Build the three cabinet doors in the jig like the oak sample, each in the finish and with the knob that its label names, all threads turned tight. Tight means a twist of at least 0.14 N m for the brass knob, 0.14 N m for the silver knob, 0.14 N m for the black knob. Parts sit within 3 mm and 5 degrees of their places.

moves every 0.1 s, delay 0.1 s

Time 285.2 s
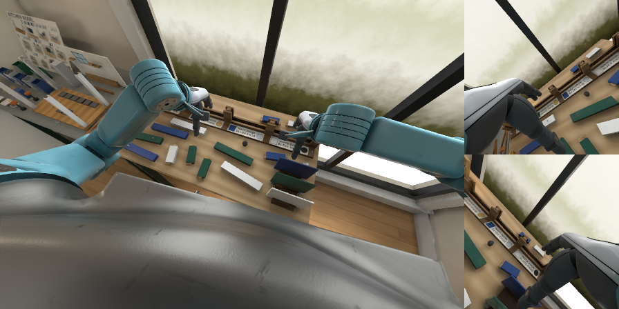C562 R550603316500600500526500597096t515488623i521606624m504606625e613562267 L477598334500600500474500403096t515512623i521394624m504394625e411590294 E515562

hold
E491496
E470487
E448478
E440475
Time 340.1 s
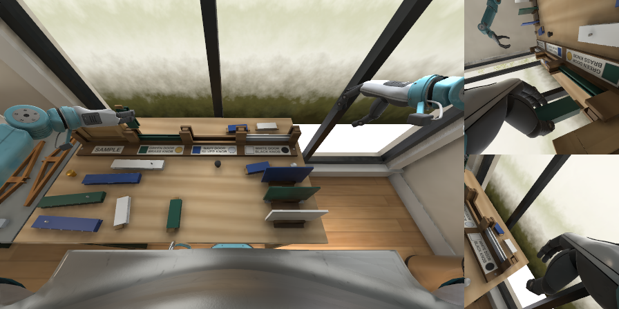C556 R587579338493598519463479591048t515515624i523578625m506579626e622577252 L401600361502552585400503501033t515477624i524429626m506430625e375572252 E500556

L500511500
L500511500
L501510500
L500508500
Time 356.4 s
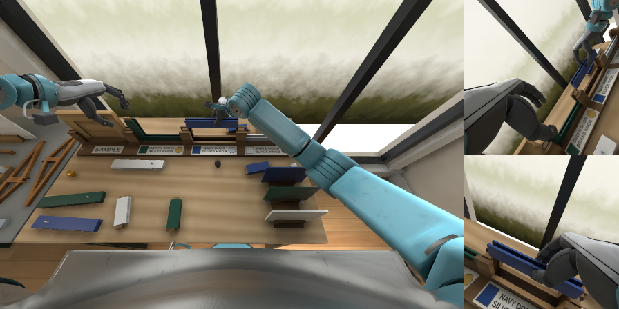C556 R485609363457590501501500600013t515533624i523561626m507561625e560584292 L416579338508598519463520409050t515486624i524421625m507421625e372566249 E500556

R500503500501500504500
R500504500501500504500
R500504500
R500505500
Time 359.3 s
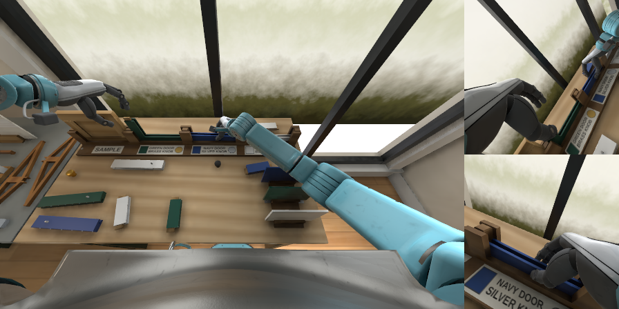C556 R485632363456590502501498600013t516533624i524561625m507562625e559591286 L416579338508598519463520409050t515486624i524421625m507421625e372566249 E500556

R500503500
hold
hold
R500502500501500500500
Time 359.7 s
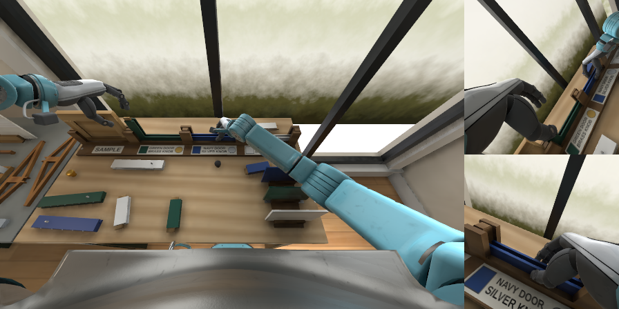C556 R485633363456590503501498600013t516533624i524561625m507561625e558591286 L416579338508598519463520409050t515486624i524421625m507421625e372566249 E500556

R500501500502500499500
R500501500502501499500
R500501500502501499500
hold
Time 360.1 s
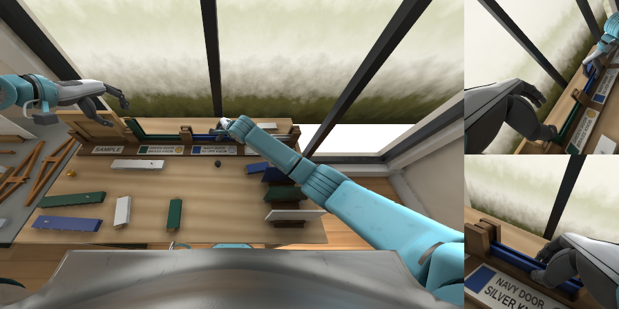C556 R485633363457590505502495600013t516533624i524561625m507561625e558591286 L416579338508598519463520409050t515486624i524421625m507421625e372566249 E500556

R500502500
hold
Rt504521492
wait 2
Rt502511497i499494498m499495498
R500501500t499500500i500499500m500499500
Rt500499500i500501500m500501500
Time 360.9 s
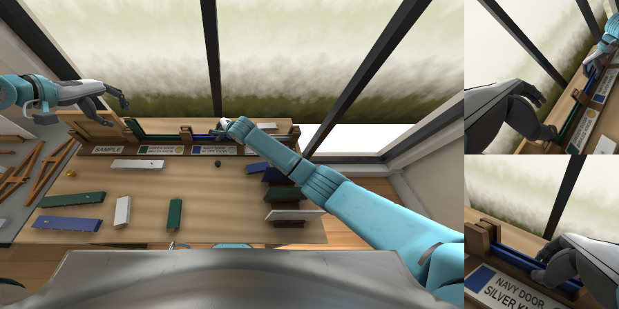C556 R485633363458590506502494600014t516533624i524562625m506561625e558592285 L416579338508598519463520409050t515486624i524421625m507421625e372566249 E500556

Rt500498500i500502500m500502500
Ri500502500m500503500
R501500500t500498500i500503500m500503501
R501495500t500498500m500504501
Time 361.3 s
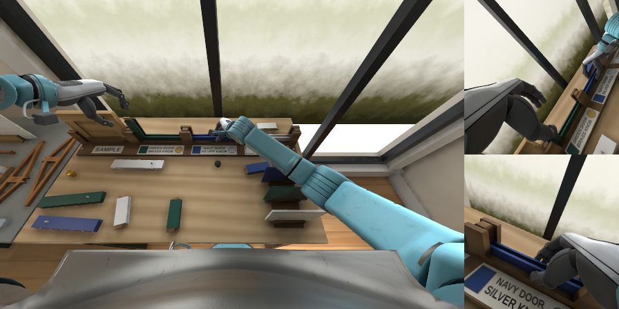C556 R485633363458590506502494600018t516530624i525564626m506563624e558592285 L416579338508598519463520409050t515486624i524421625m507421625e372566249 E500556

R500489500
R500480500m500502500
R500472499t500498500i499502500m500502500e506493507
R502463500t500492500i499507500m500507500e508490510
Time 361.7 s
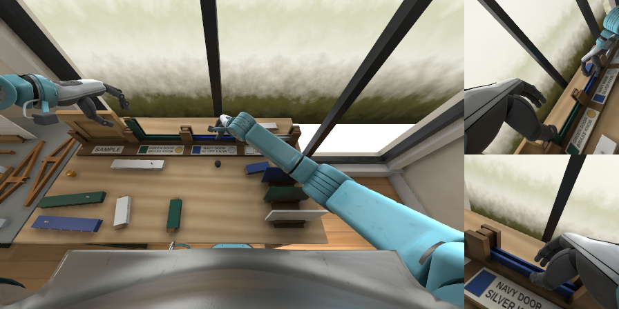C556 R485627363458590506502494600023t516528624i525566626m507566625e559591286 L416579338508598519463520409050t515486624i524421625m507421625e372566249 E500556

R505458502501499501500t500487500i499512500m500512500e509488511
R510454506501498502500m500510500e512485511
R516455511501497503500e514483512
R527467519500497503500e519485511
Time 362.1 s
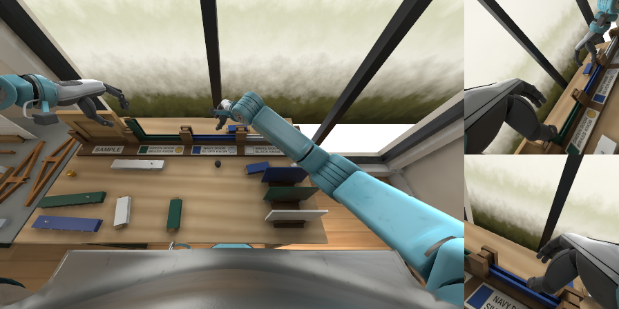C556 R488609364456589507500493600045t515517624i523577626m507577625e563586290 L416579338508598519463520409050t515486624i524421625m507421625e372566249 E500556

R536481526501497504500e523487508
R542494531501497504500
R542503531501496504500
R535520526501497504500 L500500500
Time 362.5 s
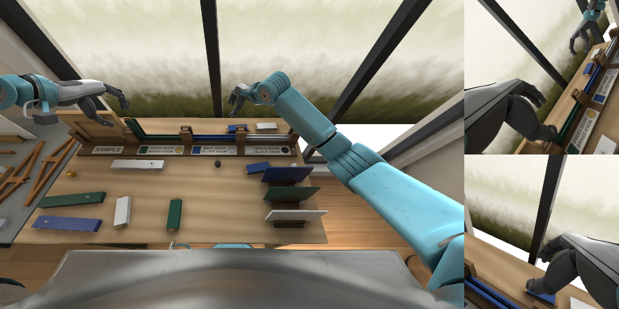C556 R503602375451587505496492600048t515515624i523578626m507578625e572580293 L416579338508598519463520409050t515486624i524421625m507421625e372566249 E500556

R526534519501498503500
R517546512501498502500
R510549507501499502500
R505540503501499501500
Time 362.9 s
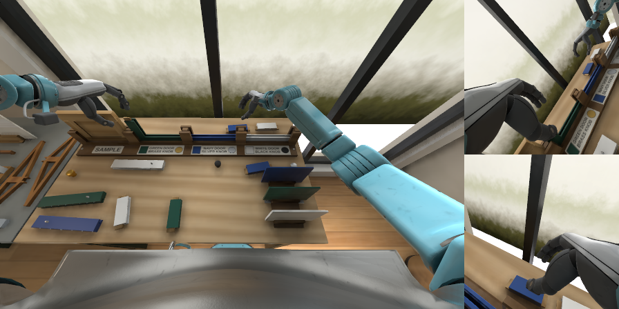C556 R513617382447585504492491599048t515515624i523578626m507578625e575581292 L416579338508598519463520409050t515486624i524421625m507421625e372566249 E500556

R503527502
R502513501
hold
hold
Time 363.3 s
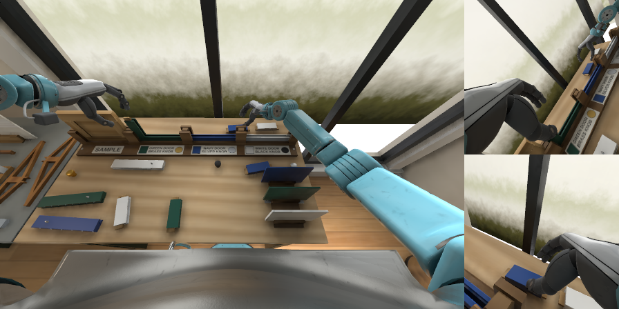C556 R514627383446584504492490599048t515515624i523578626m507578625e572583291 L416579338508598519463520409050t515486624i524421625m507421625e372566249 E500556

hold
R500505501
R500511501
R499517500
R500522500500501501500
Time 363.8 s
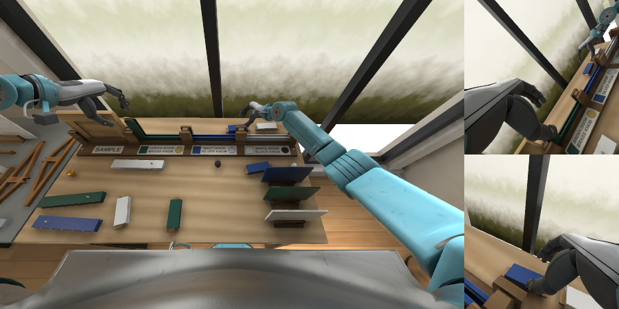C556 R514629383447584504492490599048t515515624i523578626m507578625e571584291 L416579338508598519463520409050t515486624i524421625m507421625e372566249 E500556

R500522500
R500518500t500503500i500497500m500497500
R500512500t500506500i500495500m500495500
R500508500i500495500m500495500
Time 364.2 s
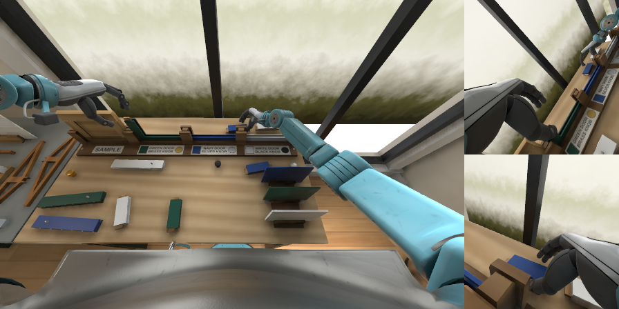C556 R514637383446584505493490599047t515516624i523578626m507578625e567585291 L416579338508598519463520409050t515486624i524421625m507421625e372566249 E500556

R500504501t500505500i500494500m500495500
Rt500504500i500494500m500495500
Rt500504500i500494500m500495500
Rt500499500i500500499m500498500
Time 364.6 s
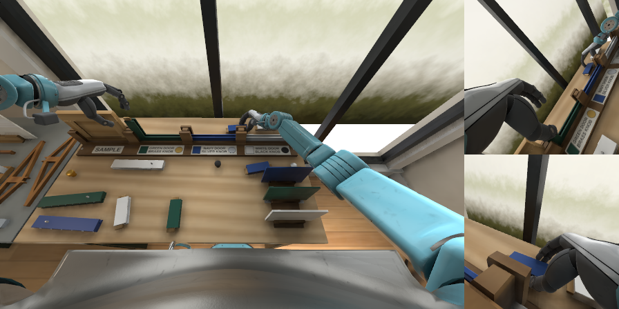C556 R514639384446584505493490599036t516521624i524571626m507572626e565584291 L416579338508598519463520409050t515486624i524421625m507421625e372566249 E500556

Rt500506499i500496499m500498499
Rt501513497i499494498m500495498
Rt501519496i499491498m499493497
hold
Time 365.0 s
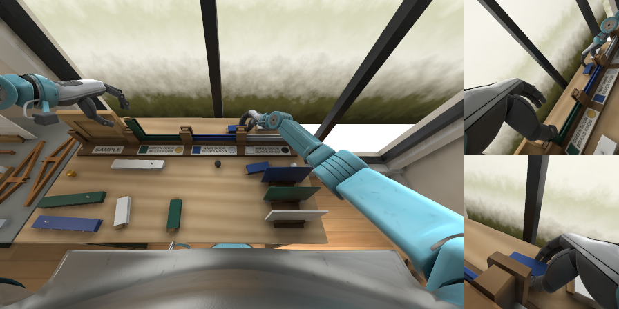C556 R514639384446584505493490599034t515521624i524570625m507570625e565584291 L416579338508598519463520409050t515486624i524421625m507421625e372566249 E500556

R500496500i499491498m500492497
R500490500
R500481500m500491497
R501476500i499495499
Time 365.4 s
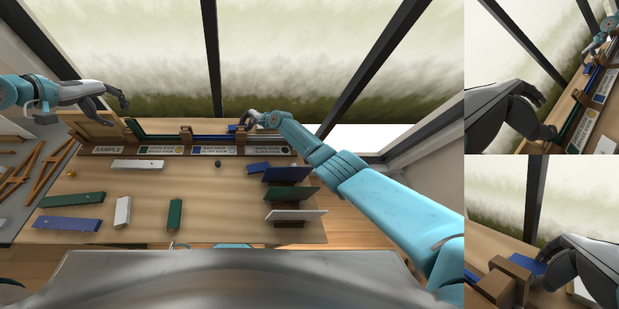C556 R514637383446584505493490599030t515523624i524566625m506571625e567584291 L416579338508598519463520409050t515486624i524421625m507421625e372566249 E500556

R500478500
R500484500
R499491500
R500497500
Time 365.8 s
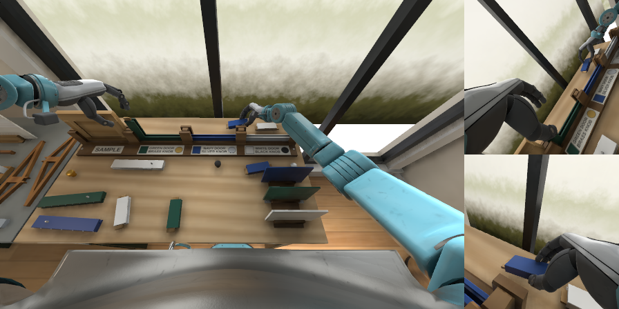C556 R514629383446584505493490599030t515523624i523566625m506571625e570584291 L416579338508598519463520409050t515486624i524421625m507421625e372566249 E500556

hold
hold
hold
R500491499502498498500
R499479499504496497500e512494502
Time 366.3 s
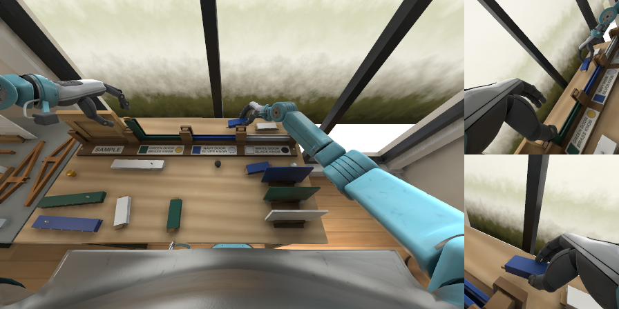C556 R514628383446584505493490599030t515523624i523566625m506571625e571584291 L416579338508598519463520409050t515486624i524421625m507421625e372566249 E500556

R498461498507492494500
R497447496509489492500
R497437495511488491500
R497435495512487490500
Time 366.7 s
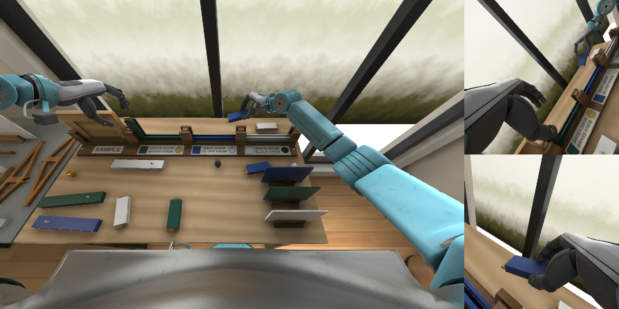C556 R513614383452588508481481596030t516523624i523566625m506571625e577580293 L416579338508598519463520409050t515486624i524421625m507421625e372566249 E500556

R496438493512486489500
R495444489513485488500
R493459480516482487500
R491476471519478484500
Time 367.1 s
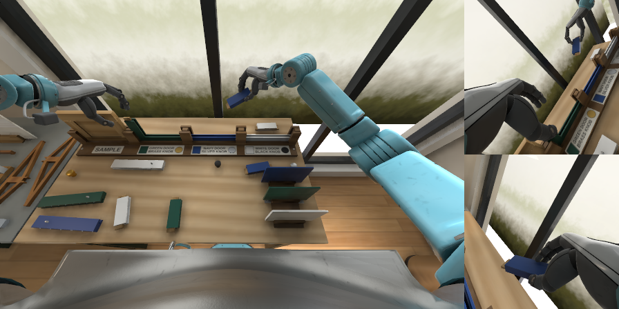C556 R512588380465592516459469586030t516524624i523566625m506571625e582571296 L416579338508598519463520409050t515486624i524421625m507421625e372566249 E500556

R489490464521476482500
R488497460523475481500
R487501458523474480500
R487502459523474480500
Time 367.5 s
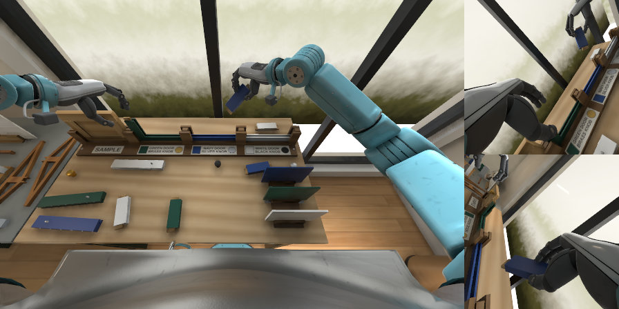C556 R508581366480591536426462555030t516524624i523566625m506571625e590569294 L416579338508598519463520409050t515486624i524421625m507421625e372566249 E500556

R489507469523474480500e513492497
R491515481523474480500
R493524498521475481500
R495531512520477483500
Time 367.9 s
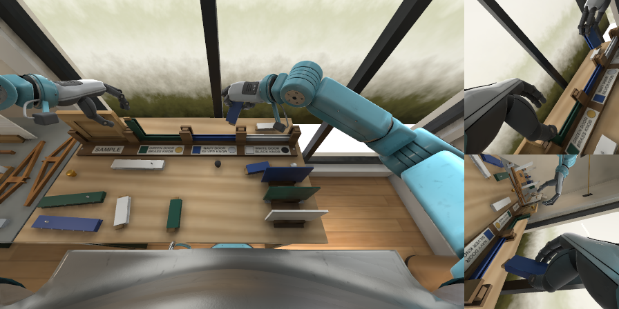C556 R504584354488579560403477511030t516524624i523566625m506571625e595567292 L416579338508598519463520409050t515486624i524421625m507421625e372566250 E500556

R497531516515483487500
R498527511510489491500
R498519505505494495500
R499512502t500516496i500496500m500489497
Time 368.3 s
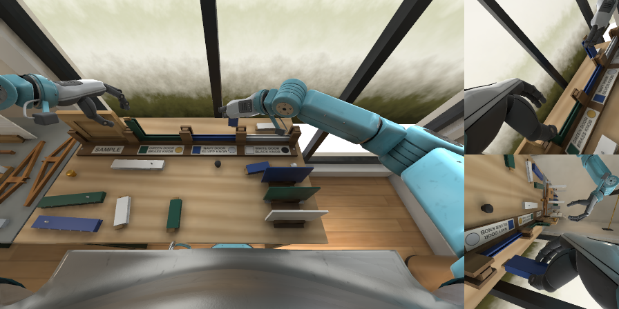C556 R502596359485567573401497483030t516524624i523566625m506571625e594566293 L416579338508598519463520409050t515486624i524421625m507421625e372566249 E500556

hold
R500502500
hold
hold
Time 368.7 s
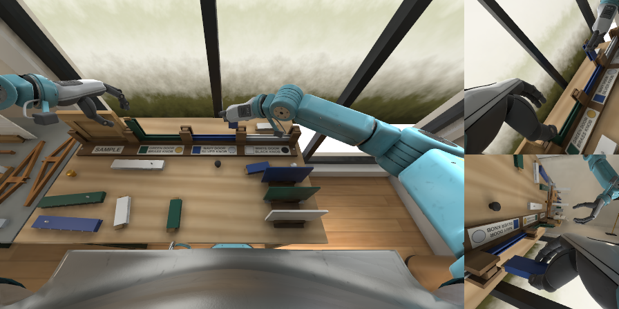C556 R502599360485566574402499481030t516524624i524566626m506571626e593567293 L416579338508598519463520409050t515486624i524421625m507421625e372566249 E500556

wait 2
R500500500500501501500
R500501501500502501500
R500503501
R499506500
